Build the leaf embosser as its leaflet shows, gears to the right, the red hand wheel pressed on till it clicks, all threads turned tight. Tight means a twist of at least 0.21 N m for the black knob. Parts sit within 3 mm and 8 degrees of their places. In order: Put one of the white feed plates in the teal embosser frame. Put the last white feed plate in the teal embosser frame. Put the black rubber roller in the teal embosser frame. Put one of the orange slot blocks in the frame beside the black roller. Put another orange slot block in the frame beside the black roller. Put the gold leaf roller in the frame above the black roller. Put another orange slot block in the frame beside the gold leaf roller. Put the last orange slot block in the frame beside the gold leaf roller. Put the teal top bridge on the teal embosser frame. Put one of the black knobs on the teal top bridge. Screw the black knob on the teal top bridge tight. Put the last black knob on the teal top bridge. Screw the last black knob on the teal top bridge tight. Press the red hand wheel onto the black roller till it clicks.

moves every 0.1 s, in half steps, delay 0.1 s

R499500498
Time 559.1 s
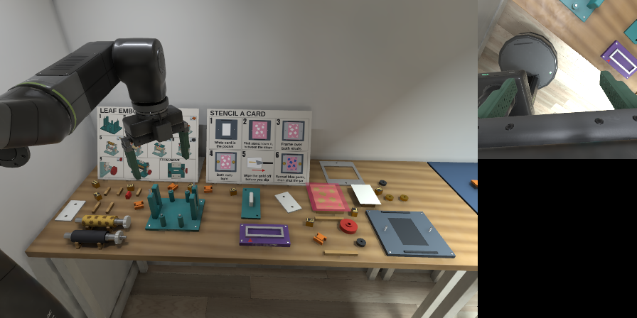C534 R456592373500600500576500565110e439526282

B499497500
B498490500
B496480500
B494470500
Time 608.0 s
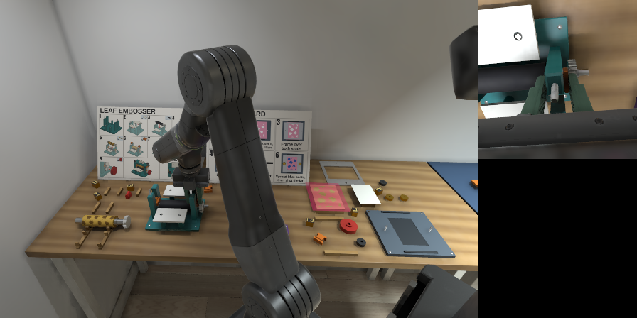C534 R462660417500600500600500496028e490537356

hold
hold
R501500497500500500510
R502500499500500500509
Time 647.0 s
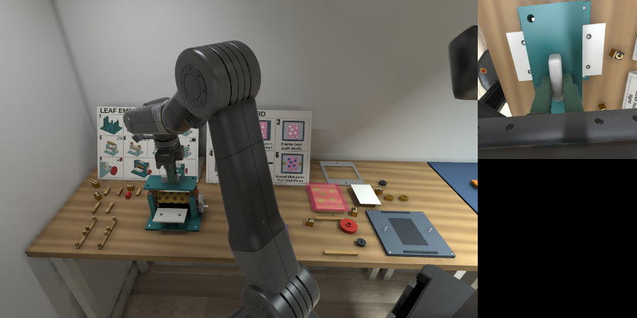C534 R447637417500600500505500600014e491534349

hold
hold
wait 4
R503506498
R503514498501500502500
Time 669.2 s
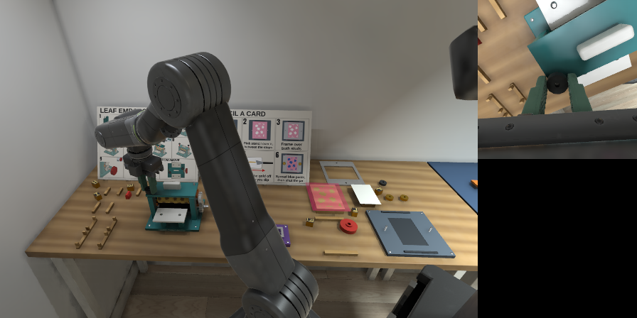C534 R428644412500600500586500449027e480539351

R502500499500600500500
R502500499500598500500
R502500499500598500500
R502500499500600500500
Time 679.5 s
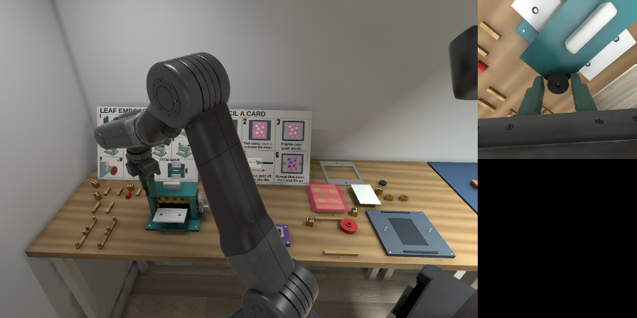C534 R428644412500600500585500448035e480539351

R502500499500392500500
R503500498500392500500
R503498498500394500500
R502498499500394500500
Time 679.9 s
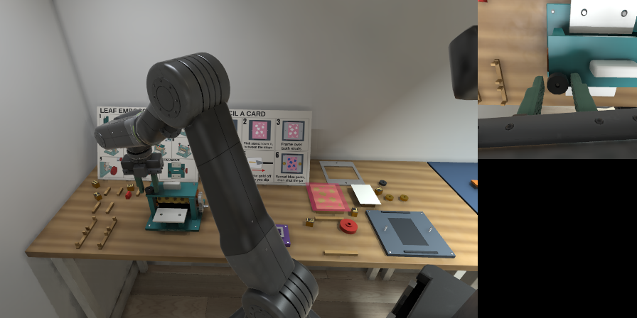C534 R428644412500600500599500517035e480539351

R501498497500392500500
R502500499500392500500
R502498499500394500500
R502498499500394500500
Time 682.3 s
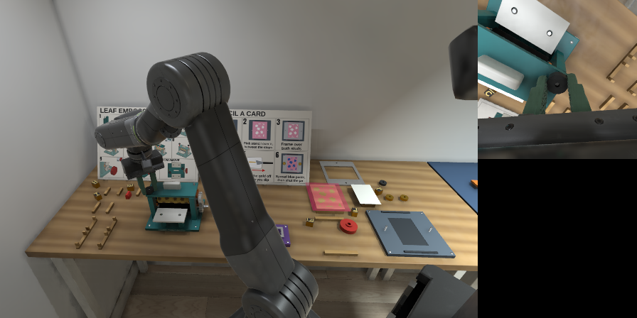C534 R428644412500600500417500444025e480539351

R502498499500508500500
R502498499500546500500
R502498499500586500500
R502498499500604500500
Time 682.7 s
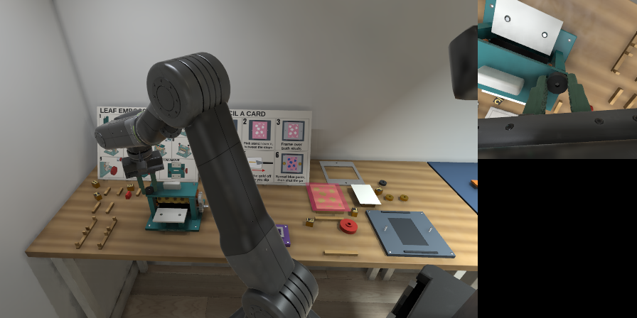C534 R428644412500600500403500475025e480539351

R502498499500608500500
R502498499500608500500
R502498499500606500500
R502498499500606500500
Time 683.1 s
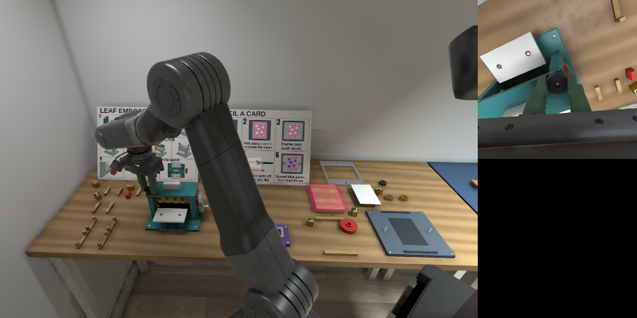C534 R428644412500600500411500545025e480539351

R502498499500608500500
R502498499500608500500
R502498499500608500500
R502498499500608500500
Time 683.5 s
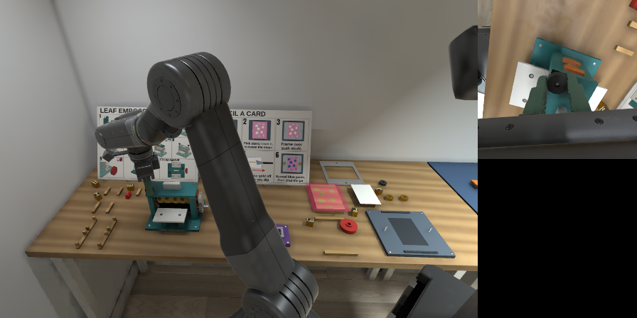C534 R428644412500600500483500598025e480539351

R502498499500606500500
R502498499500606500500
R502498499500608500500
R502498499500608500500
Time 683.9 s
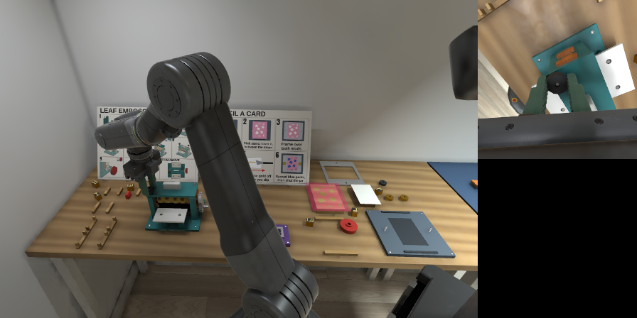C534 R428644412500600500560500580025e480539351

R500498500500606500500
R502498499500606500500
R502498499500608500500
R502498499500608500500
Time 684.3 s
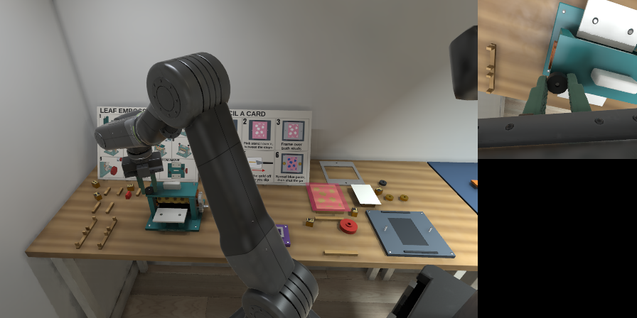C534 R428645412500600500599500510025e480539351

R502498499500608500500
R502498499500608500500
R502498499500606500500
R502498499500606500500
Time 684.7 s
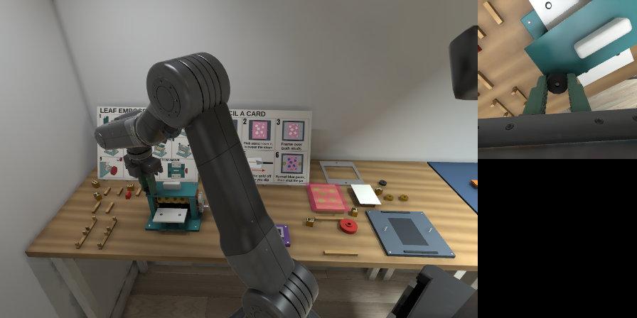C534 R428645412500600500581500442025e479539351

R502498499500608500500
R502498499500608500500
R502498499500608500500
R502498499500606500500
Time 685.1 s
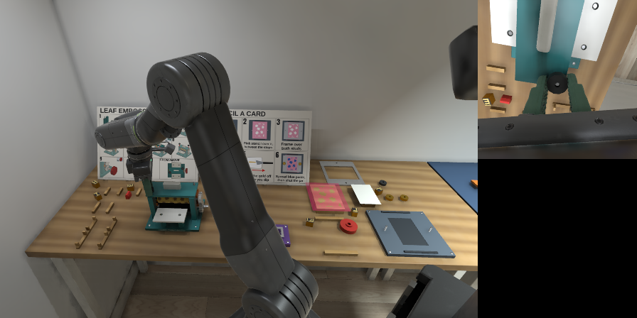C534 R428645412500600500502500400025e480539352

R502498499500600500500
R502498499500562500500
R502498499500520500500
hold
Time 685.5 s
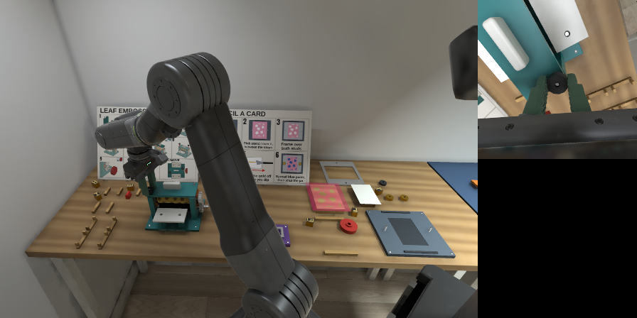C534 R428645412500600500456500410025e480539351

R502498499500500500500
R502498499500500500510
R502498499500500500509
hold
hold
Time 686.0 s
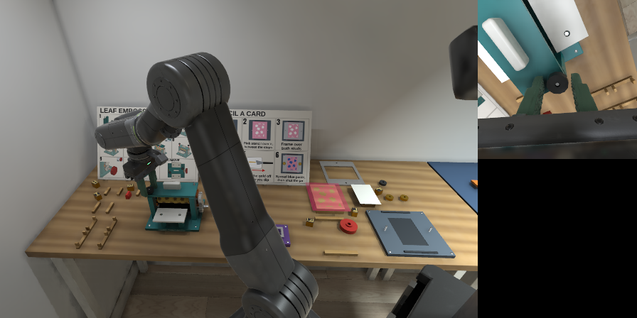C534 R428644412500600500456500410035e480539351

R502500499500492500500
R502500499500456500500
R502498499500418500500
R502498499500402500500
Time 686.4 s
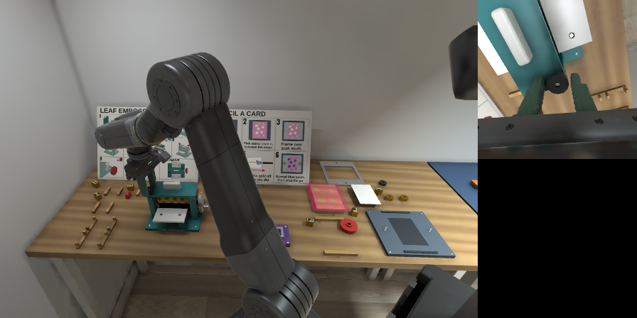C534 R428645412500600500488500401034e479539352

R502498499500400500500
R502498499500398500500
R502498499500398500500
R501498497500398500500
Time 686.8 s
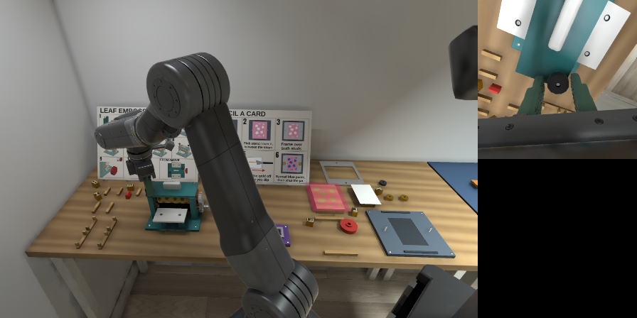C534 R428644413500600500561500421034e479539351

R501500497500398500500
R502500499500398500500
R502498499498400501500
R502498499498400501500
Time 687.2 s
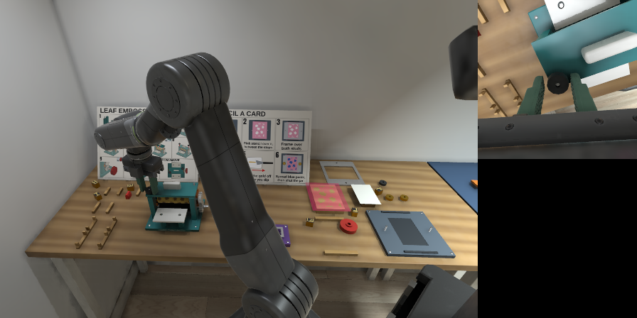C534 R428645412500600500599500486034e479539351

R502498499500398500500
R502500499500398500500
R502498499500398500500
R502498499500398500500
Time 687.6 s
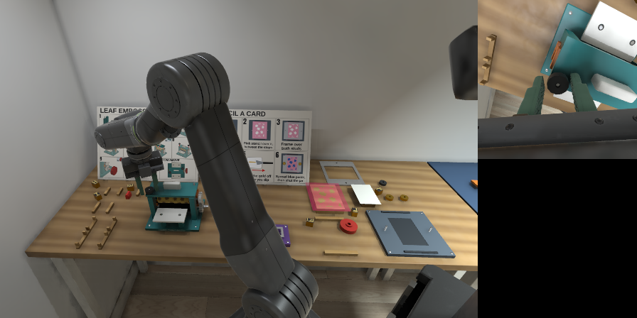C534 R428645412500600500580500560034e479539352

R502498499500398500500
R502500499500398500500
R502500499500400500500
R503498498500400500500
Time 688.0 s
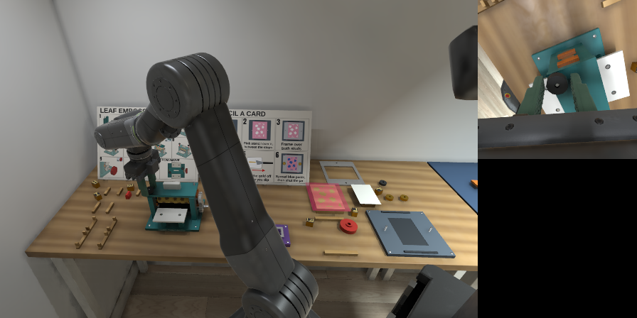C534 R428645412500600500515500599034e479539352

R503498498501398502500
R502498499501398502500
R502498499500398500500
R502498499500398500500
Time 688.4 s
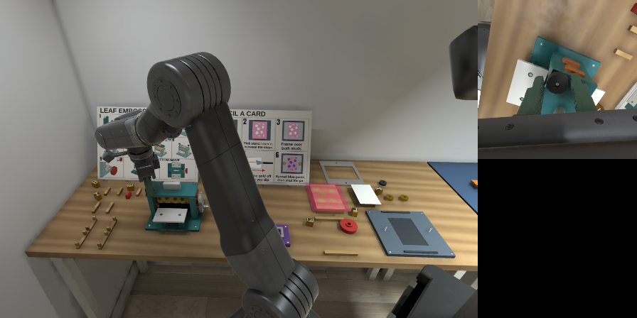C534 R428644412500600500449500586034e480539351

R502498499500398500500
R502498499500398500500
R502498499500398500500
R502500499500400500500
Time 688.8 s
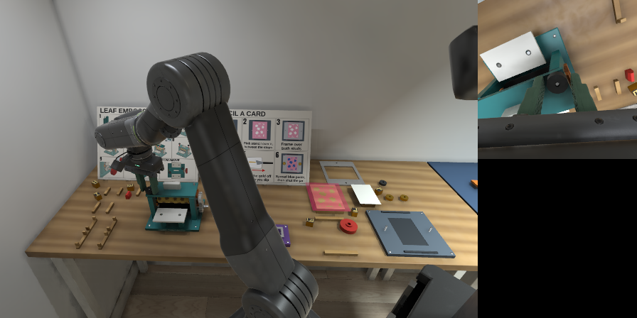C534 R428644412500600500401500515034e480539351

R502500499500406500500
R502498499500442500500
R502498499501480502500
hold
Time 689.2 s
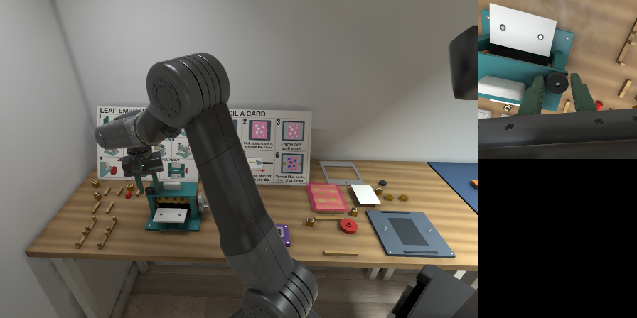C534 R428644412500600500405500470034e480539351

R502498499500500500481
hold
hold
hold
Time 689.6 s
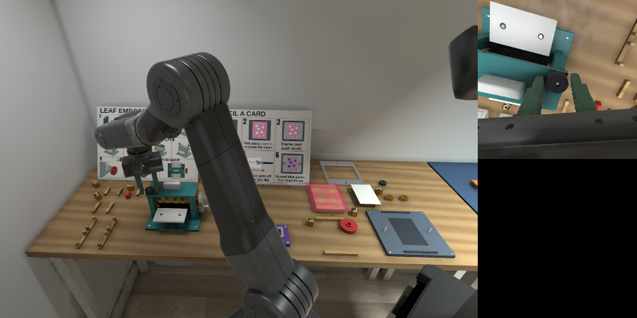C534 R428644412500600500405500470025e480539351

hold
hold
R501498497500508500500
R501500497500546500500
R502500499500586500500
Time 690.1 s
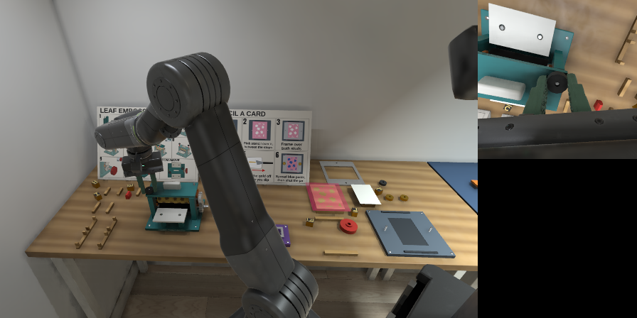C534 R428644412500600500403500477025e480539351

R502500499500602500500
R501500497500604500500
R501500497500606500500
R501500497500606500500
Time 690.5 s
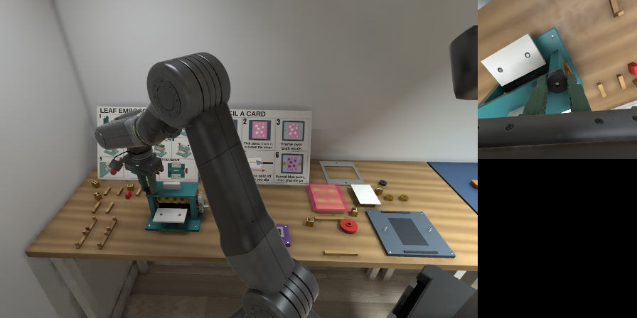C534 R428644412500600500420500560025e480539351

R501500497500606500500
R499500498500606500500
R499500498500606500500
R500500500500606500500
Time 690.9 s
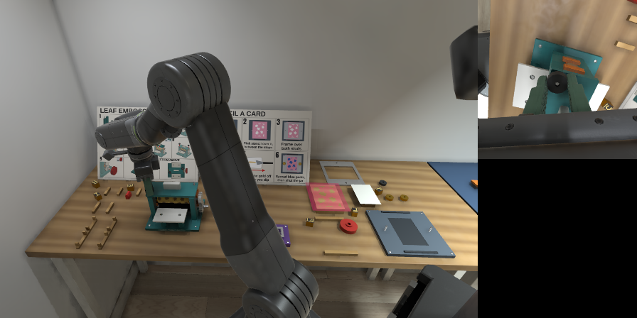C534 R428645412500600500479500598025e480539351

R500500500500606500500
R500500500500604500500
R500500500500604500500
R500500500500606500500
